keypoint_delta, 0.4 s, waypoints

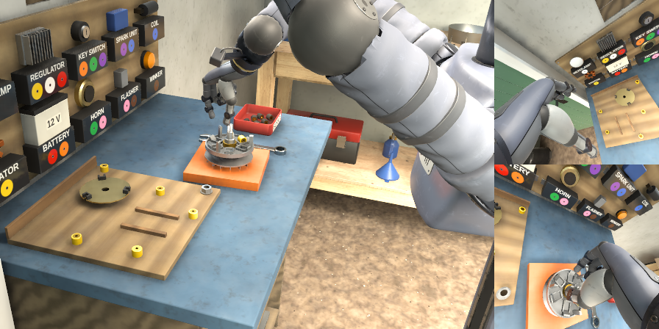R -36 423 1028, 3 100 3, -72 1 69, 17, tips 15 24 124, 15 70 125, 6 43 73, -10 40 63, -22 40 58. L -118 126 788, 0 100 0, 100 0 -8, 96, tips 15 12 123, 21 -106 124, 4 -106 125, -13 -107 122, -28 -104 102. Base. Camera 570, 3 46 89, 100 -6 0

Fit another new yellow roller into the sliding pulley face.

R454547482465486434459486409t500500500i500500500m500500501r500500502l500500501 L500500500 B500500500
